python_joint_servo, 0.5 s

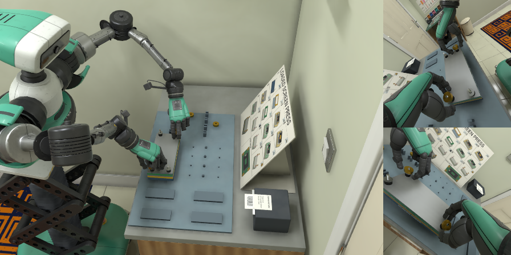R joints 128 27 -128 132 54 -63 111, 420 -33 72, -2 0 -100, 100 9 -2, 33, tips 15 23 125, 24 71 126, 7 71 125, -10 41 65, -22 40 58. L joints 111 62 -116 109 115 -44 -41, 480 155 72, -1 1 -100, -27 96 1, 33, tips 15 -23 124, 24 -71 126, 6 -71 125, -10 -41 65, -22 -40 59. Torso joints 221. Base. Camera 680 -966 1080, -9 75 -66, 99 10 -2
right.servo_j([2.235, 0.467, -2.237, 2.298, 0.935, -1.093, 1.942])
right.gripper.move(0.033)
right.move_thumb(0.015, 0.023, 0.125)
right.move_index(0.024, 0.071, 0.126)
right.move_middle(0.007, 0.071, 0.125)
right.move_ring(-0.010, 0.041, 0.065)
right.move_little(-0.022, 0.040, 0.058)
left.servo_j([1.946, 1.074, -2.020, 1.907, 2.004, -0.762, -0.716])
left.gripper.move(0.033)
left.move_thumb(0.015, -0.023, 0.124)
left.move_index(0.024, -0.071, 0.126)
left.move_middle(0.006, -0.071, 0.125)
left.move_ring(-0.010, -0.041, 0.065)
left.move_little(-0.022, -0.040, 0.059)
torso.move(0.221)
base.move(0.000, 0.000, 0.000)

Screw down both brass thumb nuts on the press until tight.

right.servo_j([2.224, 0.709, -2.305, 2.264, 0.980, -0.584, 1.059])
right.move_ring(-0.010, 0.040, 0.065)
right.move_little(-0.022, 0.039, 0.059)
left.servo_j([1.982, 1.141, -2.068, 2.169, 1.138, -0.729, 0.625])
left.move_ring(-0.010, -0.040, 0.066)
left.move_little(-0.021, -0.039, 0.060)
